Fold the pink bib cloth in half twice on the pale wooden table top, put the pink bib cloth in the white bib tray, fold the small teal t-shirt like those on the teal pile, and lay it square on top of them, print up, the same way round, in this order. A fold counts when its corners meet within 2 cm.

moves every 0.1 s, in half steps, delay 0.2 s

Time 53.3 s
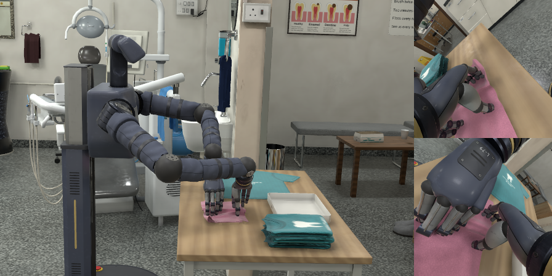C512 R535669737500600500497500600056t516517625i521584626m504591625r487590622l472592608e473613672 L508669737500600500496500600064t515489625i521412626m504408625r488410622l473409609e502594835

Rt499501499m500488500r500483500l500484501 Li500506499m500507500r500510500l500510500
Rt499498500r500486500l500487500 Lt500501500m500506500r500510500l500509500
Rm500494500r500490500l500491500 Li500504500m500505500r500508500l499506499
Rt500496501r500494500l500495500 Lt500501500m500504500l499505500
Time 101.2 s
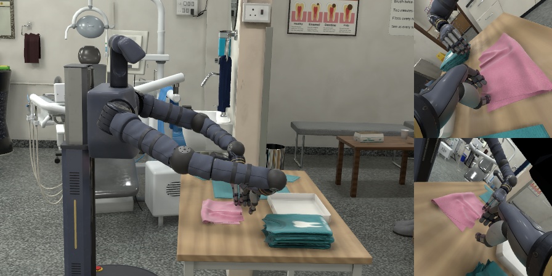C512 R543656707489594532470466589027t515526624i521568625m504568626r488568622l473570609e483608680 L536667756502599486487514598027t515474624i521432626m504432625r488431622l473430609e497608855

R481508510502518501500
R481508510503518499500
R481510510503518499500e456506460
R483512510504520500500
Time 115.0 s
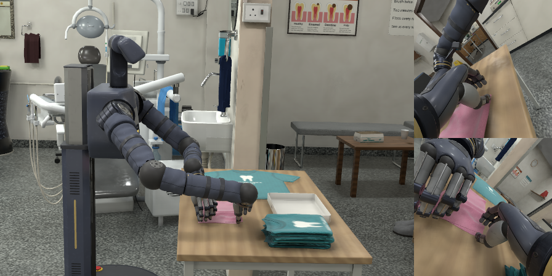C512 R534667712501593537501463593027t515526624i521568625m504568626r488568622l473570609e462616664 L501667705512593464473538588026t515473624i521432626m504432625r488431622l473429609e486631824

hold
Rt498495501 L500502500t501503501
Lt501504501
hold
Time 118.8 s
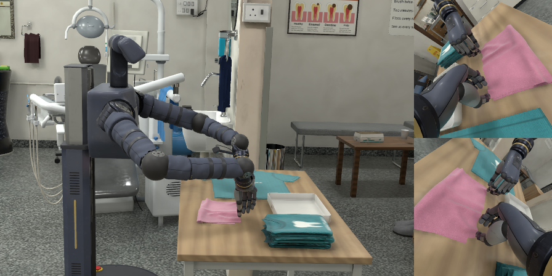C512 R537664716500600500518500598021t515529624i521565626m504565625r488565622l472567609e464608662 L539664761500600500487500599020t515471624i521436625m504435625r487435622l473432609e498609853

hold
R497504501500496500500 L502504501500504500500
R496508500500492500500 L503508499500508500500
R496510500500490500500 L503510497500508500500
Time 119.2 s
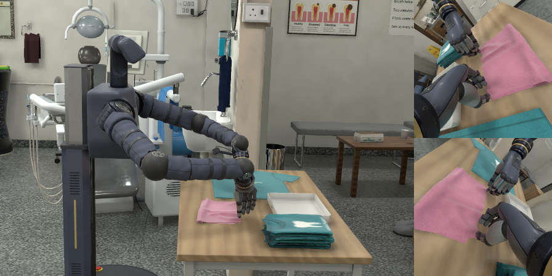C512 R536665716500600500517500599021t515529624i521565626m504565625r488565622l472567609e464608662 L539665761500600500488500599020t515471624i521436625m504435625r487435622l473432609e497609853

R496510498500490500500 L503510499500508500500
R496512498500490500500 L500510500500508500500
R498512499500492500500 L498510499500506500500
R500510500 L500510500
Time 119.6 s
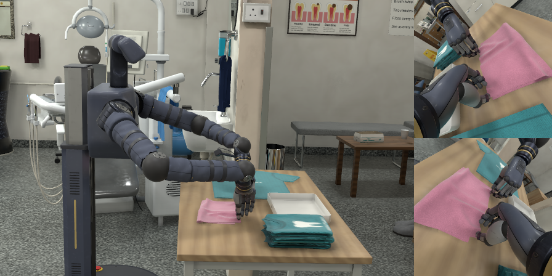C512 R535667716500600500509500600021t515529624i521565626m504565625r488565622l472567609e464610663 L539667761500600500495500600020t515471624i521436625m504435625r487435622l473432609e497611851

R500508500 L500510500
R500506500
hold
hold
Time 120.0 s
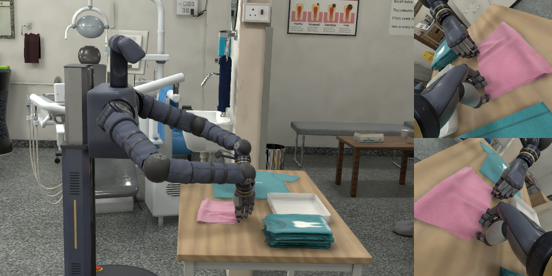C512 R535669716500600500508500600021t515529624i521565626m504565625r488565622l472567609e465610663 L539669761500600500496500600021t515471624i521436625m504435625r487435622l473432609e497612850

hold
Rt500504500i500495500m500496500r500495500l500496500 Lt500496500i500504500m500504500r500505499l500505500
Rt500505500i500494500l500495500 Lt500495500i500505500m500505500r500506499
Rt500505500i500494500m500496500r500494500 Li500505500m500505500r500506500l500506500
Rt500505500i500493499m500495500r500494500l500495500 Lt500495500i500506500m500505500r500505500l500506500
Rt500504500i500494500r500494500l500495500 Lt500496500i500506500m500505500r500505500l500506500
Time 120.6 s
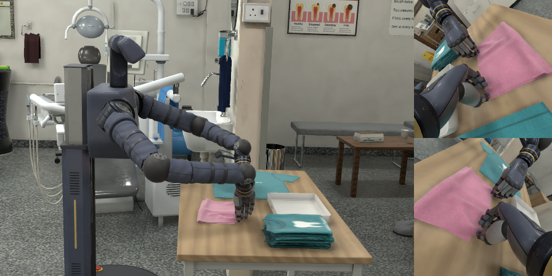C512 R535669716500600500508500600012t515533624i521560626m504561625r488560622l472563609e465610663 L539669761500600500496500600013t515467624i521440626m504440625r487440621l473437609e497612850

Rt500505500i500494500m500495500r500494500 Lt500496500i500506500m500505500r500505500l500506500
Rt500505500i500494500m500495500r500494500l500495500 Lt500495500i500507500m500506500r500505500l500506500
Rt500505500i500493499m500495500r500494500l500495500 Lt500495500i500507499m500506500r500505500l500506500
Rt500505500i500492498m500495500r500494499l500495500 Lt500495500i500508498m500506500r500505500l500506500
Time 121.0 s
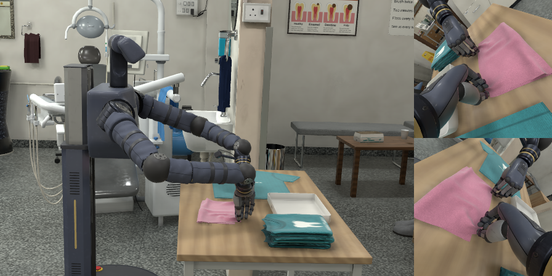C512 R535669716500600500508500600002t515538625i521554626m504555625r487553622l472557609e465610663 L539669761500600500496500600003t515463624i521445626m504446626r487446622l473445610e497612850

Rt500507500m500495500l500495500 Lt500494500m500506500r500505500
Rt500505500i500496499m500495500l500495500 Lt500493499r500504500
Rt500504499i499495499m500499500r500499500 Lt501490497i499507498m500502499
Rt502518493i498487495m500496498 Lt503476490i498515494m501506496
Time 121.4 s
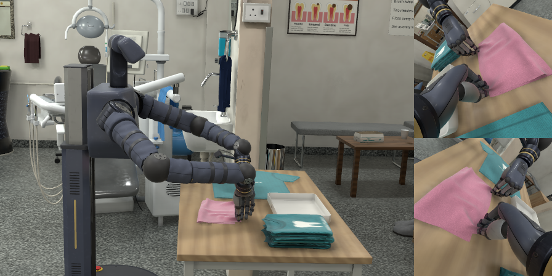C512 R535669716500600500508500600000t515540626i522553626m504550626r487547621l472551609e465610663 L539668761500600500496500600000t514461626i522448626m504452626r487452622l473450610e497611850

Rt503531486i497480492m501494496 L502504501t505465482i497522490m501509494
Rt505540479i497475488m501491495 Lt506461479i497523489m501509495
R500504500t505538479
hold
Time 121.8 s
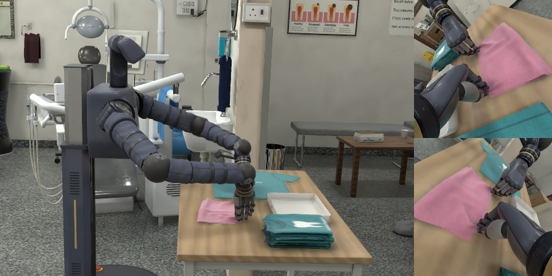C512 R535669716500600500508500600000t515544625i523553626m505547624r487547621l472549609e465610663 L539669761500600500496500600000t513458624i522450626m503455624r487453622l473451610e497612850

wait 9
R500500500 L500498500
R498494499 L500492500
R498486499 L499484502
R496478498 L496478500
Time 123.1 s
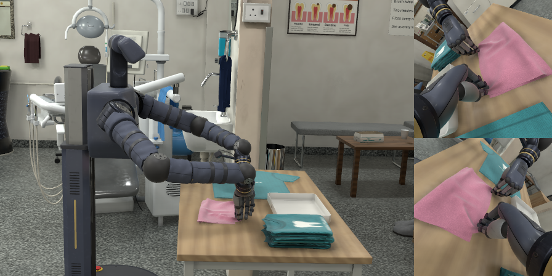C512 R535668716500600500508500600000t514545624i522553626m505548624r487547621l472549609e465610663 L539668761500600500496500600000t513457624i522449626m503455624r487453622l473451610e497611850

R494474500 L494474500
R494472500 L492472499
R493472501 L491472501
R489472500 L489472500e505480509
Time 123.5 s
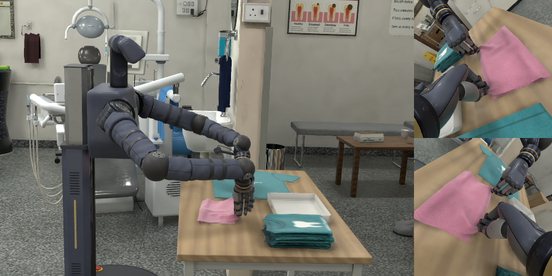C512 R534663716500600500508500600000t514545624i522553626m505548624r487547621l472549609e464608662 L538663761500600500496500600000t513457624i522449626m503455624r487453622l473451610e498609852

R488472497 L487474499
R490472498 L485474500
R488474502 L484474502
R487476501 L482476501
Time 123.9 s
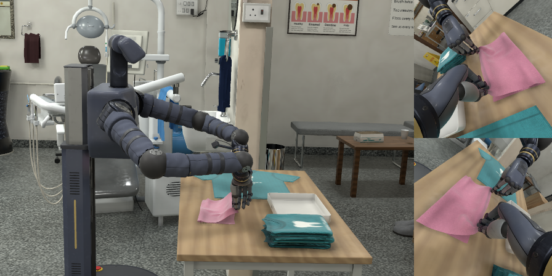C512 R532657716500600500508500600000t514545624i522553626m505548624r487547621l472549609e462606660 L535657761500600500496500600000t513457624i522449626m503455624r487453622l473451610e498605854

R487478501e491484490 L482478501
R487480499 L485480500
R490486498 L489486500
R494492500 L491492501
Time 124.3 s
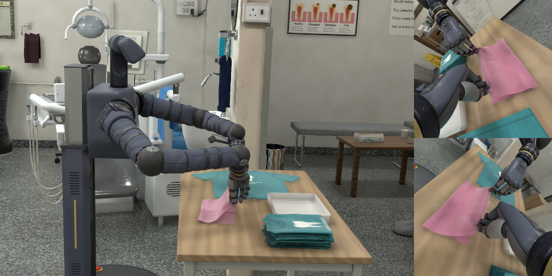C512 R529652716500600500508500600000t514545624i522553626m505548624r487547621l472549609e460603658 L532652761500600500496500600000t513457624i522449626m503455624r487453622l473451610e499603856

R497496501 L496496500
hold
hold
R494494500 L493494501
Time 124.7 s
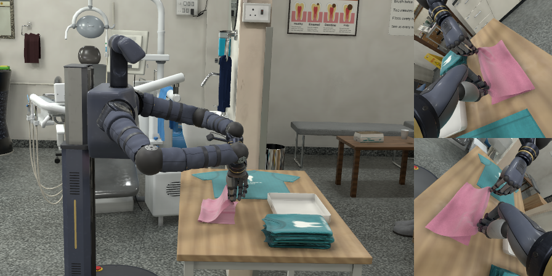C512 R528651716500600500508500600000t514545624i522553626m505548624r487547621l472549609e459602657 L531651761500600500496500600000t513457624i522449626m503455624r487453622l473451610e499602857

R487486499 L485486500
R478478500 L476478501
R472472499 L470472501
R468464500 L463464500
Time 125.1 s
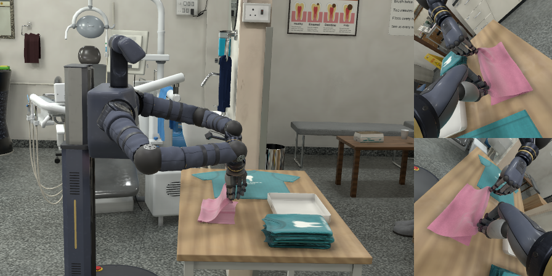C512 R526648716500600500508500600000t514545624i522553626m505548624r487547621l472549609e457601656 L527648761500600500496500600000t513457624i522449626m503455624r487453622l473451610e499601858

R463460500 L459460500e502474512
R461458499 L458458502e502472512
R461458499 L459458500e501472513
R461458499 L457458500
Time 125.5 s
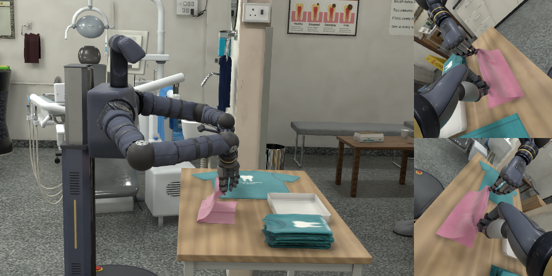C512 R518640716500600500508500600000t514545624i522553626m505548624r487547621l472549609e452597652 L519640761501600500496500600000t513457624i522449626m503455624r487453622l473451610e499596862

R463458500 L459458500501500503500
R463456500 L461456501
R464456498 L461456501
R463456500 L460456499
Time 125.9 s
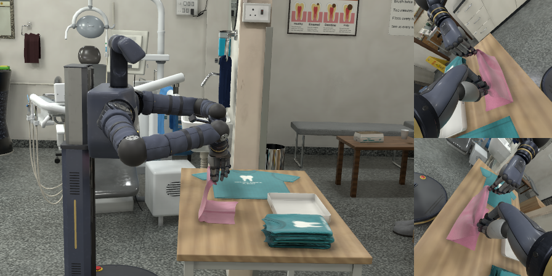C512 R510630716500600500508500600000t514545624i522553626m505548624r487547621l472549609e445593649 L510630761500600500495500600000t513457624i522449626m503455624r487453622l473451610e499591863

R461458499 L460456499
R462456498 L461456499
R464454498 L461456499
R463454500 L461454499
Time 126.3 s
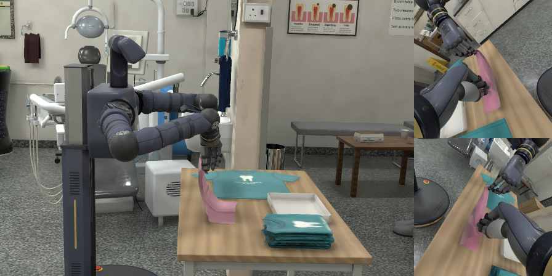C512 R501620715500600500508500600000t514545624i522553626m505548624r487547621l472549609e440589647 L501620761500600500495500600000t513457624i522449626m503455624r487453622l473451610e499585863

R463454500 L461454499
R466454499 L463454500
R466454499 L463454500e498460499
R466454499 L465452501e498462495
